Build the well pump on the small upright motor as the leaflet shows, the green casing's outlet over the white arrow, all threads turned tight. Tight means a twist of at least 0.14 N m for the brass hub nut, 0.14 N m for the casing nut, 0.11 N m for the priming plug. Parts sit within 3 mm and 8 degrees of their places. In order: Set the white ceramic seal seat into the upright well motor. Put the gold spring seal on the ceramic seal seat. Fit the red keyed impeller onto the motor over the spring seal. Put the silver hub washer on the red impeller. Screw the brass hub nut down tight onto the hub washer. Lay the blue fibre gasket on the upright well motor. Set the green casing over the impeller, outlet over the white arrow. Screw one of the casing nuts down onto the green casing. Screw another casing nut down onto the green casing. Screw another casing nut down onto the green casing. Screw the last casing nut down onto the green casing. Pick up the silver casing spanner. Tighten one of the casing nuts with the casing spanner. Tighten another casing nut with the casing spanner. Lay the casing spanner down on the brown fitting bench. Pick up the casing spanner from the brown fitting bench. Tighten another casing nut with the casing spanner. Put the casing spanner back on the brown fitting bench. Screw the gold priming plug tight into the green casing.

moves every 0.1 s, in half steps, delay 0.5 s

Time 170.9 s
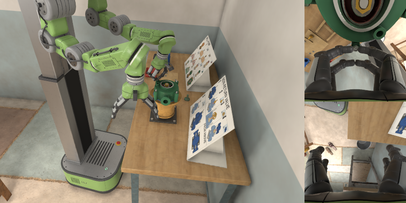C539 R490633397500600499600500503126t518418642i518582642m482582642r482418642e432596442 L513656502485597516426500433008t518513630i518488630m482493628r482507628e460594537

L493496498500452500500t500502500i500498500m500498500r500503500
L491492492501410502500t500503500i500497500m500497500r500503500
L492494488501390502500t500504500i500496500m500494500r500505500
L495498488500386500500t500502500i500498500m500494501r500506501
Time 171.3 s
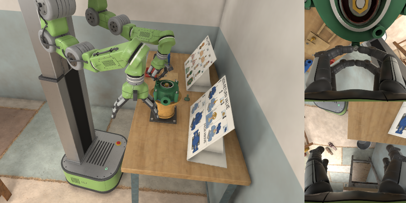C539 R490633397500600499600500503126t518418642i518582642m482582642r482418642e432596442 L513656502485597517425500434008t518513631i518489630m482493628r482506628e460594537

L499498487500384500500m500495502r500505502
L502498487500384500500i500499501m500497502
L504500489500386500500m500498501r500502501
L505500490498386501500
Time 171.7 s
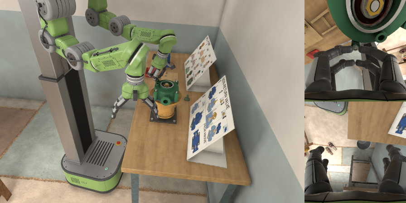C539 R490633397500600499600500503126t518418642i518582642m482582642r482418642e432596442 L512655500479597509463500407012t518515631i518486630m482491628r482509628e461597538

L509498492498386501500
L513498494500384500500
L513500497500384500500
L513500499500386500500
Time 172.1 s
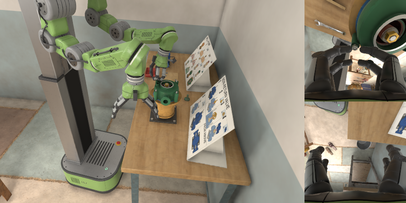C539 R490633397500600499600500503126t518418642i518582642m482582642r482418642e432596442 L512655496479597489548501412016t518517631i518485630m482485630r482515630e458608541

L512498505500386500500
L512498508500384500500
L511498509499384498500
L509498511499386498500
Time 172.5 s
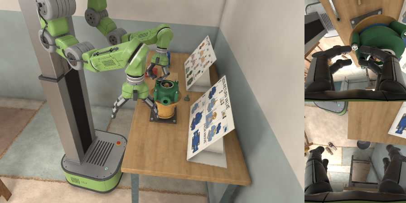C539 R490633397500600499600500503126t518418642i518582642m482582642r482418642e432596442 L515655494495597477598500480016t518517631i518484631m482485630r482516630e453619544

L506500513500386500500
L503500516500384500500
L500498516502384499500
L496500517502386499500
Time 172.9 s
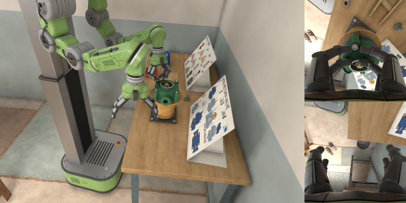C539 R490633397500600499600500503126t518418642i518582642m482582642r482418642e432596442 L519655495514597481579500562016t518517631i518484631m482485630r482516630e449624545

L492500515500386500500
L491502514500386500500t500496500i500503500m500502501r500498501
L491504511502386499500t500494500i500505500m500504501r500495501
L489506509502394499500i500505500m500505500r500495500
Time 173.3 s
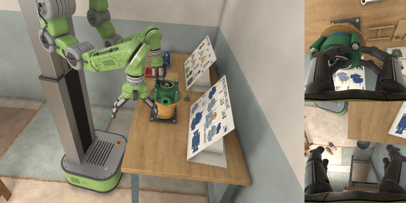C539 R490633397500600499600500503126t518418642i518582642m482582642r482418642e432596442 L521655499524597499503500600016t518517631i518484631m482485630r482516630e450625542

L491504505500434500500t500500499i500501499m500501499r500499499
L495504504500484500500t500496497i500505497m500505497r500496497
L504502499500546500500t500498498i500504497m500503497
L510500496500594500500t500497499i500505498m500504498r500496498
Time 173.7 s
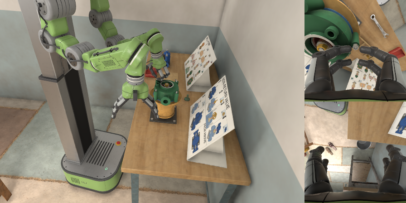C539 R490633397500600499600500503126t518418642i518582642m482582642r482418642e432596442 L519655502516597519426500567013t518514631i518485631m482485631r482515631e455621537

L509500492500612500500t500496498
L508500491500616500500t500494498i500505498m500503499r500497499
L505502490500618500500i500507498m500503499r500497499
L504502489499616498500t500493497i500508496m500504498r500496498
